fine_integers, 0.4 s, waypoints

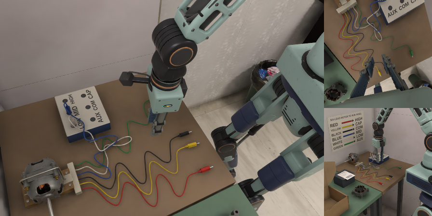R 509 7 126, 4 -6 -100, -4 -100 6, 30. Base. Camera 641 377 705, -22 -57 -79, -96 25 10
50909,709,12609,30801,-541,626,3034,0,0,0

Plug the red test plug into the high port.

42682,8058,10724,30075,800,-7043,3034,-1,1,0
